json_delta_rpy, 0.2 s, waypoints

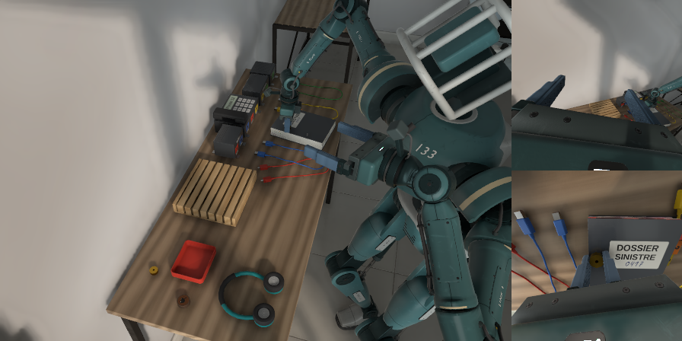R 213 -563 55, 0 0 -100, -48 -88 -1, 23. L 366 67 557, 57 -82 -7, -82 -55 -17, 110. Base. Camera 664 637 1112, -18 -68 -71, -96 28 -2

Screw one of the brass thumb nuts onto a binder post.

{"right": {"position": {"x": 0.0, "y": -0.1, "z": -1.0}, "rotation": {"roll": 0.0, "pitch": 0.0, "yaw": -30.5}, "grip": 0.16}, "base": {"forward": -0.1, "left": 0.0, "turn_left": 0.0}}
